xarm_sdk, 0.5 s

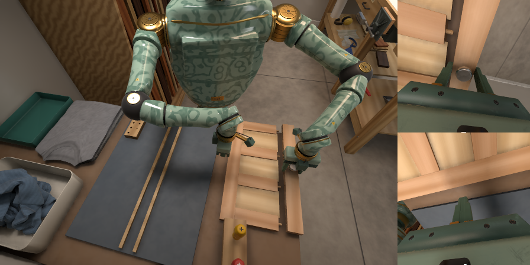R 423 -7 875, 0 -1 -100, 96 -28 0, 0. L 494 256 837, 0 0 -100, 26 96 0, 50. Base. Camera 829 -107 1569, -60 1 -80, 6 100 -3
right.set_servo_cartesian([423.0, -6.7, 875.2, 179.9, 0.8, 73.8])
right.set_gripper_position(0)
left.set_servo_cartesian([493.9, 256.0, 836.6, 179.8, 0.2, 164.7])
left.set_gripper_position(384)
base.move(0.0, 0.0, 0.0)

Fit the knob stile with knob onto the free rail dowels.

right.set_servo_cartesian([420.6, -3.6, 870.7, 180.0, 0.1, 74.3])
right.set_gripper_position(3)
left.set_servo_cartesian([494.3, 255.1, 832.0, 179.8, 0.5, 164.6])
left.set_gripper_position(305)
